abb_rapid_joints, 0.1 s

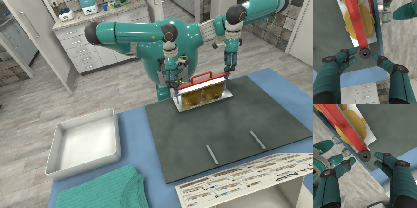R joints 149 50 -94 108 124 -81 106, 396 -14 177, 2 -2 -100, 92 -39 2, 44, tips 0 -31 145, 12 30 146, -12 30 147. L joints 135 96 -81 129 -58 96 -124, 353 256 181, -1 -1 -100, -99 13 1, 36, tips 0 27 145, 12 -26 147, -12 -27 146. Torso joints 399. Base. Camera 1050 -49 686, -71 -8 -70, 6 98 -18
T_ROB_R: MoveAbsJ [149.0,49.8,-93.5,107.7,123.8,-80.9,105.9], vmax, fine, tool0;
T_ROB_R: g_MoveTo 44.2;
T_ROB_R: Set_thumb [0.0,-31.3,145.4];
T_ROB_R: Set_index [11.5,30.0,146.4];
T_ROB_R: Set_middle [-11.5,30.0,146.7];
T_ROB_L: MoveAbsJ [135.5,96.1,-81.1,129.0,-58.3,96.1,-123.7], vmax, fine, tool0;
T_ROB_L: g_MoveTo 36.4;
T_ROB_L: Set_thumb [0.0,27.0,144.9];
T_ROB_L: Set_index [11.5,-26.1,146.6];
T_ROB_L: Set_middle [-11.5,-26.8,146.1];
Set_torso [398.7];
Set_base [0.0,0.0,0.0];

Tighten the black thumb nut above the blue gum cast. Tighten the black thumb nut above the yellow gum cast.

T_ROB_R: MoveAbsJ [149.8,56.9,-92.8,110.2,125.2,-84.1,102.6], vmax, fine, tool0;
T_ROB_R: g_MoveTo 70.0;
T_ROB_R: Set_thumb [0.0,-44.1,145.3];
T_ROB_R: Set_index [11.5,43.2,146.3];
T_ROB_R: Set_middle [-11.5,42.7,146.5];
T_ROB_L: MoveAbsJ [136.9,101.7,-79.0,126.5,-56.4,101.9,-124.1], vmax, fine, tool0;
T_ROB_L: g_MoveTo 63.4;
T_ROB_L: Set_thumb [0.0,42.3,145.5];
T_ROB_L: Set_index [11.5,-41.4,146.6];
T_ROB_L: Set_middle [-11.5,-41.5,146.7];
Set_base [0.0,-0.1,0.0];
